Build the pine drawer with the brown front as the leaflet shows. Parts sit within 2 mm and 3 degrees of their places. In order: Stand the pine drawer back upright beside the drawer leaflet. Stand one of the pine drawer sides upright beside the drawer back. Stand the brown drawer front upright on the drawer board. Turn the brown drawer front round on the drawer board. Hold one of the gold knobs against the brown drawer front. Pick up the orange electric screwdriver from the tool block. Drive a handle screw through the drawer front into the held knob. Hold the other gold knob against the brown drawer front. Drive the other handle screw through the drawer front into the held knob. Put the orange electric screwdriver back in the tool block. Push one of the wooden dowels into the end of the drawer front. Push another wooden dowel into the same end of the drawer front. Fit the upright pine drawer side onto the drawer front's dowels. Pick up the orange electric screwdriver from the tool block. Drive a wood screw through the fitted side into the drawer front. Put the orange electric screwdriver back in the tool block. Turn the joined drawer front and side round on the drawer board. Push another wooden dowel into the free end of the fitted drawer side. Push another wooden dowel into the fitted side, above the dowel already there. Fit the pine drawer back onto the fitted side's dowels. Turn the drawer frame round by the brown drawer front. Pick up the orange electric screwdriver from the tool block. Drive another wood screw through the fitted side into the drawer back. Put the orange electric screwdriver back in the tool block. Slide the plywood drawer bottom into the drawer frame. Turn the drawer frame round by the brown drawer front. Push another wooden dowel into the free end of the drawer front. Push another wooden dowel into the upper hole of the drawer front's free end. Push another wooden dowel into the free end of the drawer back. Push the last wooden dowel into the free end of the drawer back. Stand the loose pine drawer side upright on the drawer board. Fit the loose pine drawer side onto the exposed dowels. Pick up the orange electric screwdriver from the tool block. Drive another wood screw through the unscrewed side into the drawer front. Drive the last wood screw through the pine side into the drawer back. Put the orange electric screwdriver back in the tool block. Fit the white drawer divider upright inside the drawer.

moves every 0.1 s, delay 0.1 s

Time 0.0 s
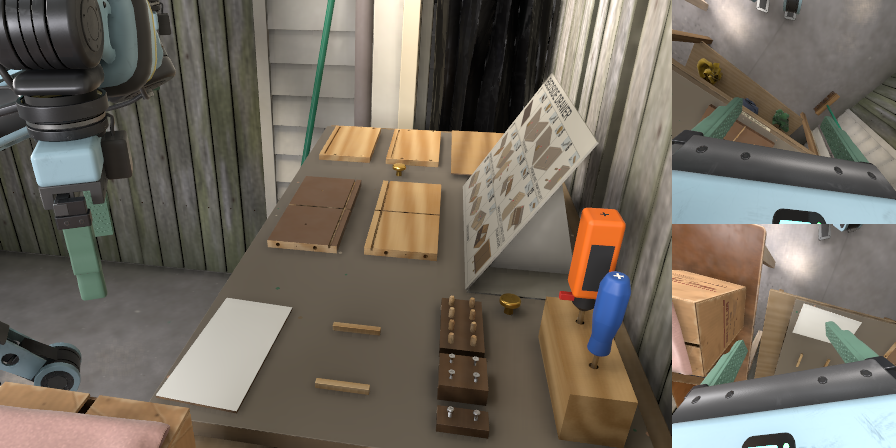C527 R443574368500600500472500596110e432540442 L413569528500600500473500596110e371530591

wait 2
R500500499
R499500497499501500500
R498500496499502501500
R497500494498503501500
R496500492497504501500e504507496
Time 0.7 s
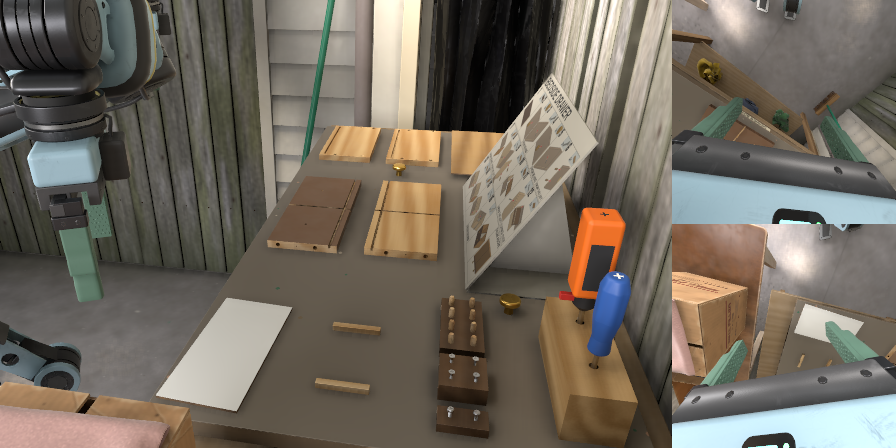C527 R442574367500600499474501596110e433540441 L413569528500600500473500596110e371530591

R495500491497505501500e505509495
R494500489497506501500e505508494
R493499488496507501500e506510492
R492498486495507502500e506510492
